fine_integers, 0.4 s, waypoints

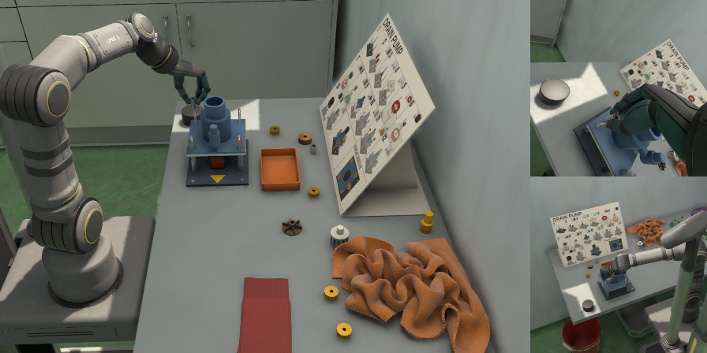R 267 356 136, 0 0 -100, 94 35 0, 7, tips 13 29 104, 18 49 106, 4 49 105. Base. Camera 410 -754 809, 1 77 -63, 100 -3 -1
26687,35621,13561,17912,25807,88,727,1293,2920,10416,1811,4938,10570,378,4877,10499,0,0,0

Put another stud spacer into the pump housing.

26722,35476,12875,17908,25802,640,0,1373,3655,10201,1758,4436,10385,393,4570,10378,90,-62,3
